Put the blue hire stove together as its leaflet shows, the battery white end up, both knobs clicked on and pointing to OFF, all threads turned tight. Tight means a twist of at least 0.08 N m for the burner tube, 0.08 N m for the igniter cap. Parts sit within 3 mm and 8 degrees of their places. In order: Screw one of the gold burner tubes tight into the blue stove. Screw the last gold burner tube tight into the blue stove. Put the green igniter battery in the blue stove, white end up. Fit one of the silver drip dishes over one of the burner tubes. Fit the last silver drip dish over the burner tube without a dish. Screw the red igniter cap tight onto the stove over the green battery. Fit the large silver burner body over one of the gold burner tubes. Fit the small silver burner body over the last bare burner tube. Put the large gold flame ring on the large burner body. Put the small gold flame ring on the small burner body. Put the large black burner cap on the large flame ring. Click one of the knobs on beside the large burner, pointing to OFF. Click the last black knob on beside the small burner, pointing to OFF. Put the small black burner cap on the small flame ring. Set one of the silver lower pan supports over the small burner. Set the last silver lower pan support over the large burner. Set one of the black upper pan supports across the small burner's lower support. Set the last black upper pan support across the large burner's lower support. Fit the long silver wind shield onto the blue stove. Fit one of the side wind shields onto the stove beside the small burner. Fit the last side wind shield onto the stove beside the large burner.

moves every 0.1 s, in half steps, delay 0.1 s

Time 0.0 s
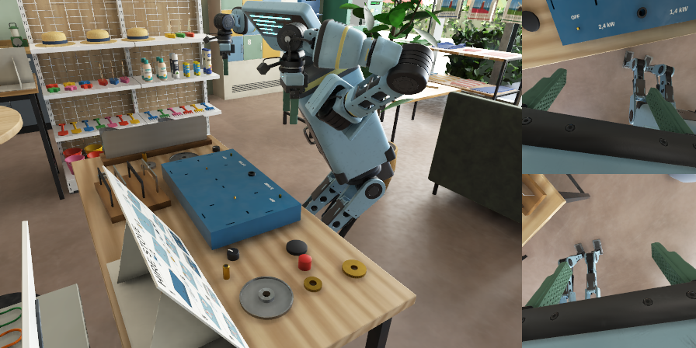C528 R462590681501600500490500600110e526538723 L524584503500600500490500600110e596545479

hold
R500494500 L500494500
R502478499e504480500 L503480501e497494488
R503458501499500503500e508460499 L503464501501500502500e494482481
R502446499e511448495 L502450499e496468484
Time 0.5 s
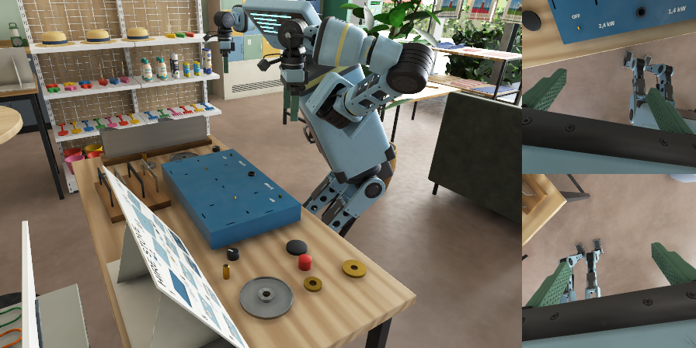C528 R462584681500600499490501600110e527533723 L524579503499600500490500600110e595543477

R502448499e508450492 L502448499498500501500e496462491
R502452499e506452493 L500452500e500460494
R501460502501500502500e505454496 L500460500e500460494
R500464500e505454496 L500464500e501460493
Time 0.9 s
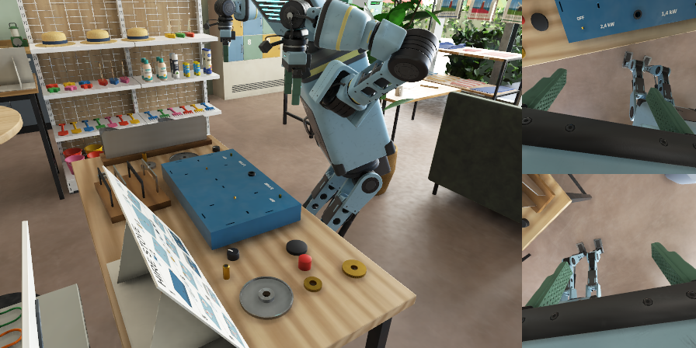C528 R463573681499600500490500600110e529523722 L525568503498600499490501600110e594534475

R498468501500500500500e501454493 L498468501e499458492
R496482500501500497500e497458493 L496478500502500499500e496460491
R493502499500500496500e491478495 L496496500501500497500e492478490
L496504500
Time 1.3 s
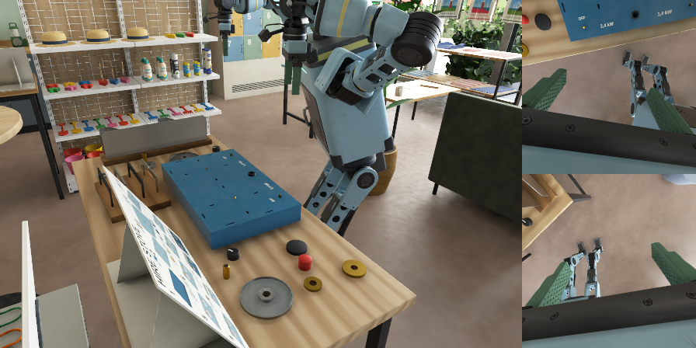C528 R462569681501600500490500600110e528514720 L524563503499600500490500600110e594526473

hold
R503494501
hold
hold
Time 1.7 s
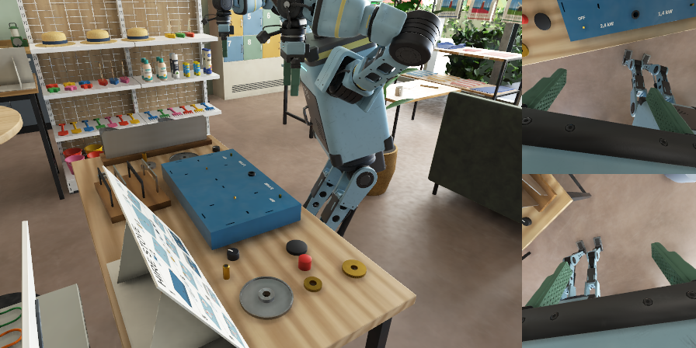C528 R462570681501600500490500600110e528515720 L524564503499600500491500600110e593527473

hold
R500498504
R503496512501502502500
R506494519
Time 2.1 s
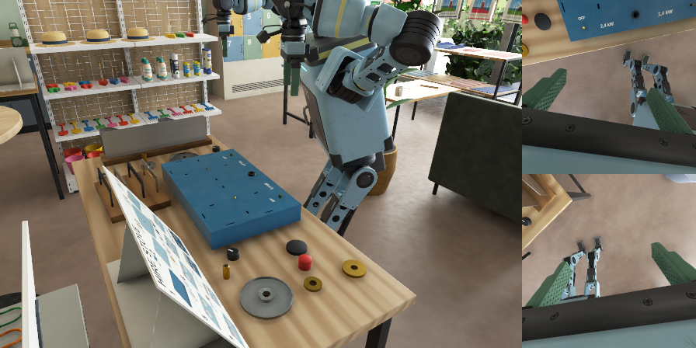C528 R462569682501600500491500600110e528515721 L524564503499600500491500600110e593527473

R507494523501504502500e518498508
R507494527502506504500e523496508 L500500500
R509494533e524498512
R512492539501506502500e526500515
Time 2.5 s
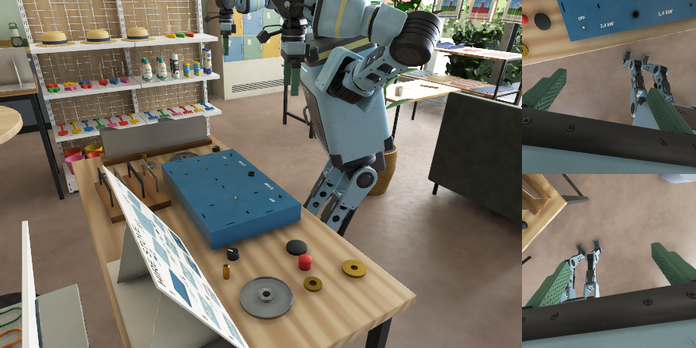C528 R464568688499600501493499600110e533515723 L524564503499600500491500600110e593527473

R516494543502508504500e529504518
R517494547502508504500e534506519
R520496548501506502500e534506519
R523496551501508502500e537508522
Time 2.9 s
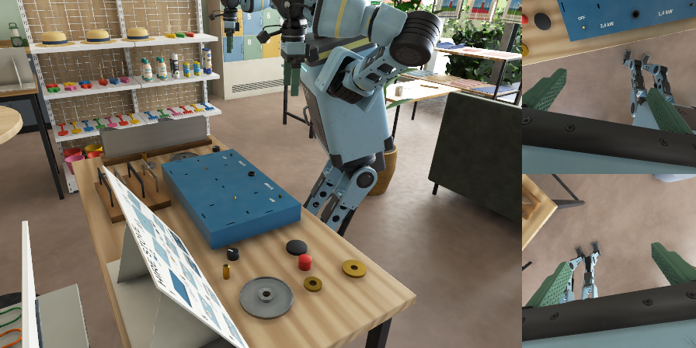C528 R468567698497600501499499600110e540516728 L524564503499600500491500600110e593527473

R524498553501508502500e540512523
R526504552499508503500e540516523
R528506553498508501500e542520524
R532508552496506502500e543522526
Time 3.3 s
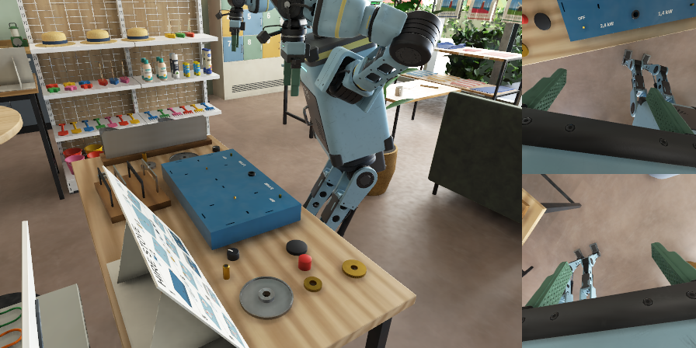C528 R474568709495600500505500600110e549520733 L524564503499600500491500600110e593527473

R533516549496506502500e543526526
R532518545496506502500e540530524
R532524541496504500500e536534524
R530526537493502499500
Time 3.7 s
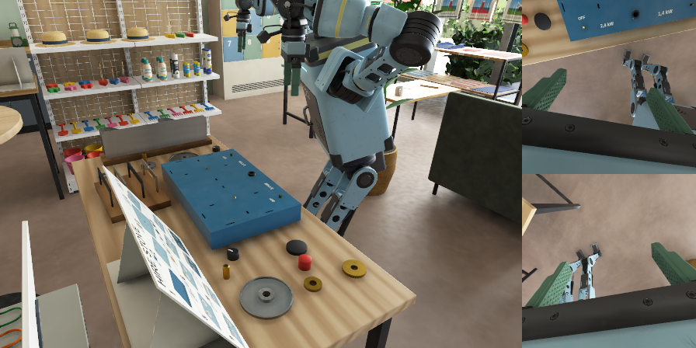C528 R481572719494600497509504600110e559527739 L524564503499600500491500600110e593527473

R530532531493500499500
R528538525493498499500
R525538518491498499500e523548523
R520540511491496499500e516554524
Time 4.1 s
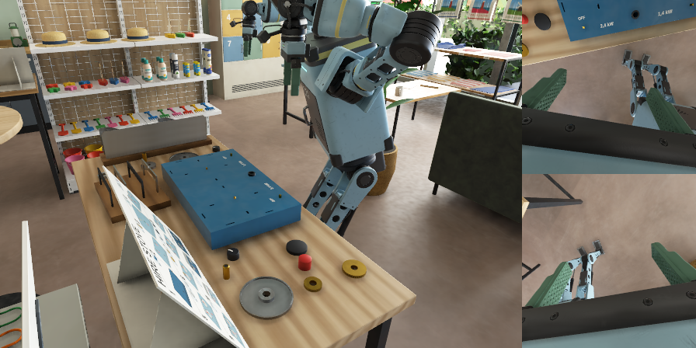C528 R487580725494599490508510599110e565537744 L524564503499600500491500600110e593527473

R518542506493492499500e510554520
R514542498492490497500e507552517
R510540492490490497500e502550514
R505540487493488499500e497550514
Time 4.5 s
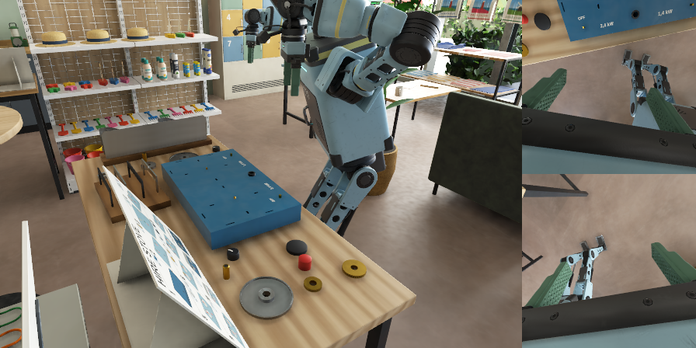C528 R490589724496598483501517599110e567548748 L524564503499600500491500600110e593527473

R503540481494486500500e487550512
R499536477496484500500e487546510
R495534472496482500500e482540508
R493530468496480500500e474542506
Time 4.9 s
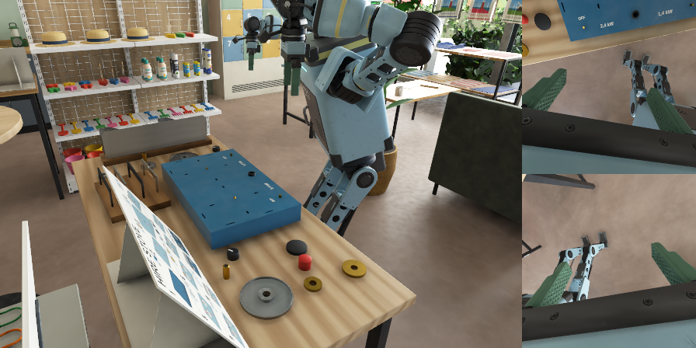C528 R490597719499598479489521597110e564559750 L524564503499600500491500600110e593527473

R493524468498480501500e474536504
R491522467500480500500e471530503
R491518467501480502500e470526501
R491516467501478502500e470520500
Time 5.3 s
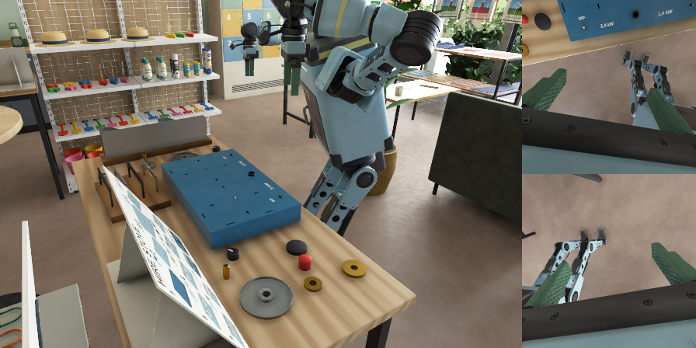C528 R488602712501598478474521594110e558566751 L524564503499600500491500600110e593527473

R491514467503478503500e467514498
R489508468505480502500e470510500
R490506470505480502500e469506498
R491504473505480502500e470504495
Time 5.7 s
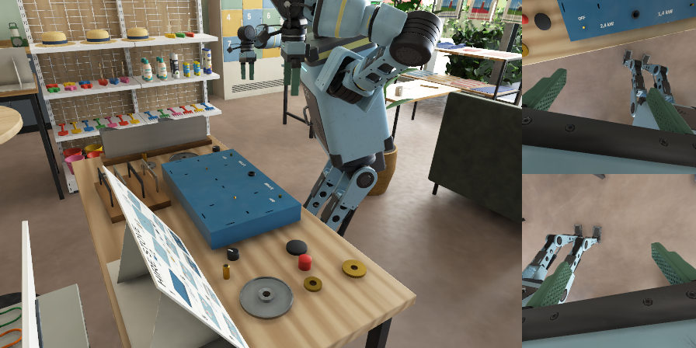C528 R486604705503598482458518589110e551568750 L524564503499600500491500600110e593527473

R492502475508482503500
R493500479508484503500
R494500481508484503500
R493498483508486503500e477496497
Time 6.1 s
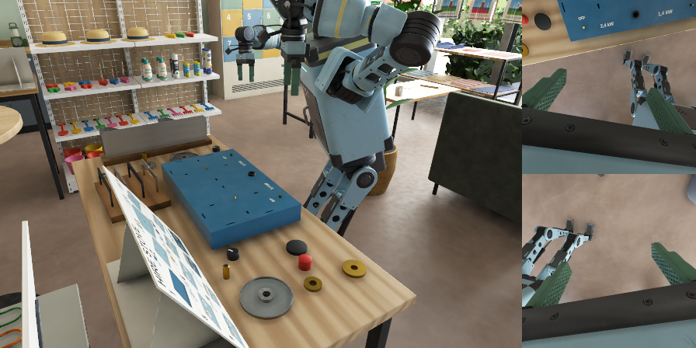C528 R484604700503599488446512584110e545569749 L524564503499600500491500600110e593527473

R494496485508486503500e477494497
R495496487507488501500e481494497
R495500489507490501500e481496497
R494496492508490503500e488484496 Le501500502
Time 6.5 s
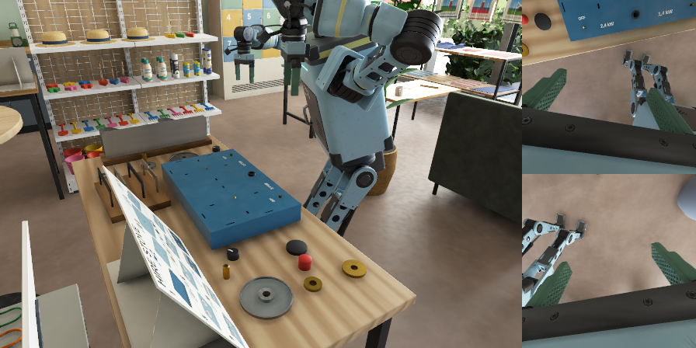C528 R483604697502600494439506579110e540567748 L524564503499600500491500600110e593526473

R497496493505492502500
R498492494505492502500
R498494496505494502500
R499500498504496500500
